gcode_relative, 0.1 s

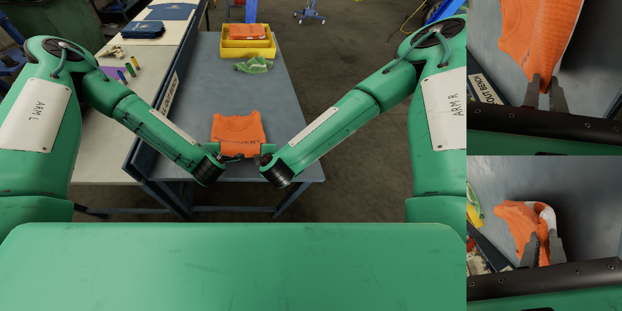R 481 -117 883, 74 0 -67, -67 1 -74, 15. L 486 68 885, 74 1 -67, -67 1 -74, 14. Base. Head 0 56. Camera 126 -1 1396, 56 0 -83, 0 -100 0

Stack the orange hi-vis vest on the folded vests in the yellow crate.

T1 G91 G1 X4.0 Y-0.1 Z12.7 A0.2 B0.9 C0.0 S7.3
T2 G91 G1 X3.0 Y0.7 Z11.6 A-0.1 B1.1 C0.0 S7.1
